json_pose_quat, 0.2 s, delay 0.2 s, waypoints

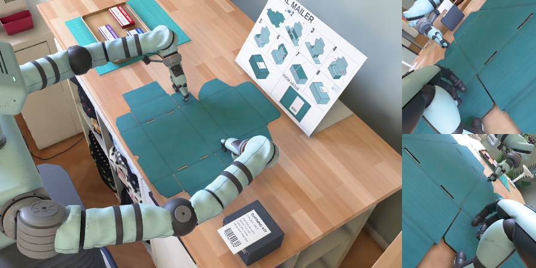R 634 -149 1, 0 13 -99, 0 99 13, 29, tips 12 11 91, 13 68 91, 5 37 63. L 632 155 1, 1 -14 -99, 0 99 -14, 29, tips 11 -11 90, 13 -68 91, 5 -37 62. Base. Camera 145 -790 1108, 32 54 -78, 86 -51 0
{"right": {"position": [0.634, -0.149, 0.001], "rotation": [0.001, -0.001, 0.998, 0.068], "gripper": 0.029, "thumb": [0.012, 0.011, 0.091], "index": [0.013, 0.068, 0.091], "middle": [0.005, 0.037, 0.063]}, "left": {"position": [0.632, 0.155, 0.001], "rotation": [0.003, -0.001, 0.998, -0.068], "gripper": 0.029, "thumb": [0.011, -0.011, 0.090], "index": [0.013, -0.068, 0.091], "middle": [0.005, -0.037, 0.062]}, "base": [0.000, 0.000, 0.000]}

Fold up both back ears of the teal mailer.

{"right": {"position": [0.636, -0.142, 0.006], "rotation": [0.000, 0.007, 0.998, 0.067], "thumb": [0.012, 0.010, 0.091], "index": [0.013, 0.068, 0.092], "middle": [0.006, 0.037, 0.062]}, "left": {"position": [0.635, 0.147, 0.006], "rotation": [0.001, -0.008, 0.998, -0.069], "thumb": [0.013, -0.010, 0.090], "index": [0.014, -0.067, 0.091], "middle": [0.005, -0.037, 0.063]}}
